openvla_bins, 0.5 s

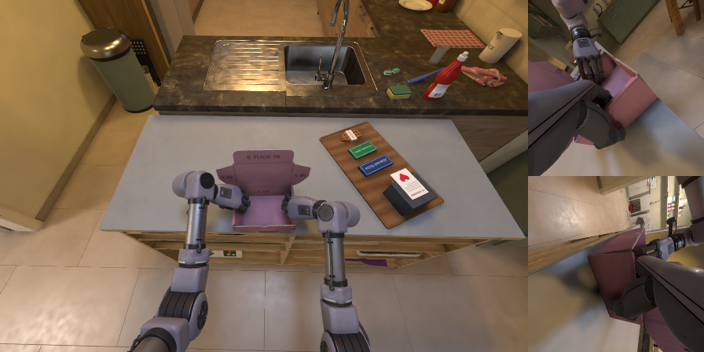R 109 111 792, -9 -14 99, -99 14 -7, 5, tips 16 40 123, 22 61 125, 5 59 125, -12 58 122, -31 61 109. L -107 118 786, 6 39 92, -100 -3 7, 29, tips 16 -33 123, 23 -78 125, 5 -75 125, -13 -74 122, -34 -74 110. Base. Head 0 58. Camera 1597, 0 -53 -85

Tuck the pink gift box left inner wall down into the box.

128 128 127 128 128 128 0 128 128 128 128 128 128 128 128 128 128 128 128 128 128 128 128 128 127 127 126 129 21 128 123 127 128 131 128 128 130 127 128 130 128 128 130 128 128 128 128 128 128
